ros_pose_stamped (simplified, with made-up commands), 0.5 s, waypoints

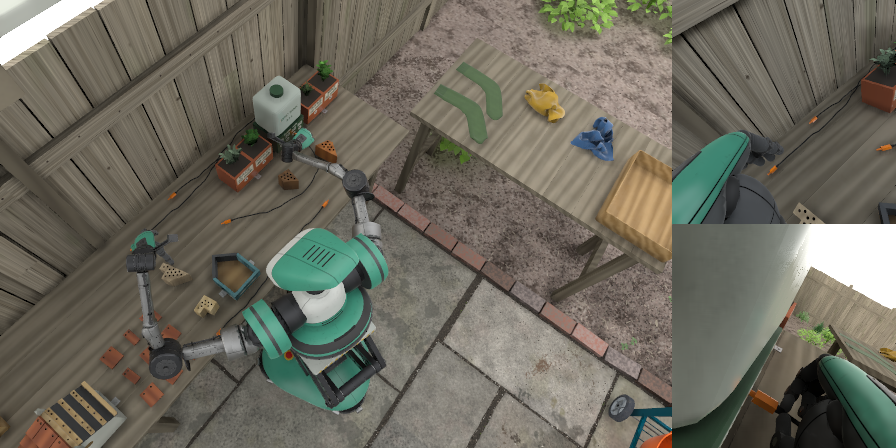R 752 -398 27, 31 -28 -91, 25 -90 36, 0, tips 17 36 106, 19 52 108, 7 44 67, -10 41 59, -21 40 53. L 490 336 307, -1 -23 -97, -100 1 1, 96, tips 15 12 123, 21 -106 124, 4 -106 125, -13 -107 122, -28 -104 102. Base. Camera -208 286 1678, 29 -31 -91, -59 -80 8
right_pose: {position: {x: 0.7522, y: -0.3978, z: 0.0271}, orientation: {x: 0.965, y: 0.151, z: 0.136, w: 0.166}}
right_gripper: {position: 0.0000}
right_thumb: {thumb_x: 0.0172, thumb_y: 0.0364, thumb_z: 0.1060}
right_index: {index_x: 0.0190, index_y: 0.0525, index_z: 0.1080}
right_middle: {middle_x: 0.0066, middle_y: 0.0438, middle_z: 0.0667}
right_ring: {ring_x: -0.0099, ring_y: 0.0405, ring_z: 0.0592}
right_little: {little_x: -0.0214, little_y: 0.0398, little_z: 0.0534}
left_pose: {position: {x: 0.4898, y: 0.3362, z: 0.3068}, orientation: {x: 0.701, y: -0.704, z: 0.078, w: 0.086}}
left_gripper: {position: 0.0960}
left_thumb: {thumb_x: 0.0151, thumb_y: 0.0120, thumb_z: 0.1231}
left_index: {index_x: 0.0211, index_y: -0.1057, index_z: 0.1242}
left_middle: {middle_x: 0.0040, middle_y: -0.1062, middle_z: 0.1253}
left_ring: {ring_x: -0.0125, ring_y: -0.1069, ring_z: 0.1215}
left_little: {little_x: -0.0281, little_y: -0.1044, little_z: 0.1022}
base: {forward: 0.0000, left: 0.0000, turn_left: 0.000}

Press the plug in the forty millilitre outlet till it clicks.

right_pose: {position: {x: 0.7698, y: -0.3836, z: 0.0275}, orientation: {x: 0.965, y: 0.151, z: 0.135, w: 0.166}}
right_gripper: {position: 0.0001}
right_thumb: {thumb_x: 0.0186, thumb_y: 0.0464, thumb_z: 0.1008}
right_index: {index_x: 0.0209, index_y: 0.0437, index_z: 0.1031}
right_middle: {middle_x: 0.0066, middle_y: 0.0448, middle_z: 0.0629}
right_ring: {ring_x: -0.0098, ring_y: 0.0425, ring_z: 0.0558}
right_little: {little_x: -0.0216, little_y: 0.0415, little_z: 0.0512}
left_pose: {position: {x: 0.4899, y: 0.3363, z: 0.3066}, orientation: {x: 0.701, y: -0.704, z: 0.078, w: 0.086}}
base: {forward: -0.0004, left: -0.0002, turn_left: -0.003}
